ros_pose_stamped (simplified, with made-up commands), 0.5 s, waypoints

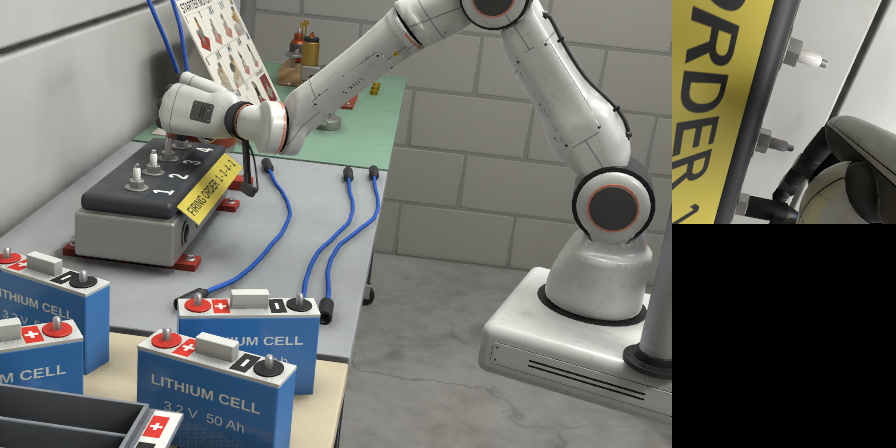R 861 0 174, 65 -72 -25, 76 60 23, 6, tips 15 44 175, 23 79 180, 9 64 89, -14 61 79, -31 59 72. Base. Camera -115 1384 592, 39 -86 -34, -89 -44 9
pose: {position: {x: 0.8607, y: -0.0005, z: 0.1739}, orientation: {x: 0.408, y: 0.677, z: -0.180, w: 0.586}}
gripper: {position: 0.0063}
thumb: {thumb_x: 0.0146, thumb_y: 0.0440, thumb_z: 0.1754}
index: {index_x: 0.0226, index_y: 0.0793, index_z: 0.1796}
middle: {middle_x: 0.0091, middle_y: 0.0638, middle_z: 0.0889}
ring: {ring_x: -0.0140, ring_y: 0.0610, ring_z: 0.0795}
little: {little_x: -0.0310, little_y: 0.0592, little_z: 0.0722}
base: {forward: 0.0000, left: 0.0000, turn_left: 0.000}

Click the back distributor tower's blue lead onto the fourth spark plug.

pose: {position: {x: 0.8610, y: -0.0018, z: 0.1696}, orientation: {x: 0.398, y: 0.692, z: -0.200, w: 0.568}}
gripper: {position: 0.0000}
thumb: {thumb_x: 0.0249, thumb_y: 0.0796, thumb_z: 0.1623}
index: {index_x: 0.0306, index_y: 0.0386, index_z: 0.1603}
middle: {middle_x: 0.0090, middle_y: 0.0637, middle_z: 0.0887}
ring: {ring_x: -0.0142, ring_y: 0.0610, ring_z: 0.0793}
little: {little_x: -0.0303, little_y: 0.0588, little_z: 0.0728}
base: {forward: -0.0001, left: 0.0000, turn_left: 0.000}
